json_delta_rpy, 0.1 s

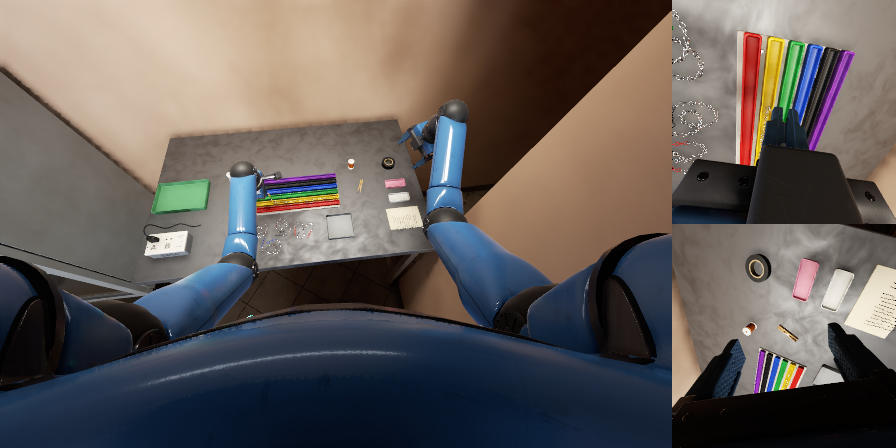R 696 -292 240, 29 21 -93, -82 -45 -35, 94. L 638 270 97, 31 2 -95, 95 8 31, 5. Camera 93 -2 887, 45 -2 -89, -4 -100 0

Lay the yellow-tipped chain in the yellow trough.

{"left": {"position": {"x": -0.9, "y": 13.6, "z": -13.7}, "grip": 0.07}}
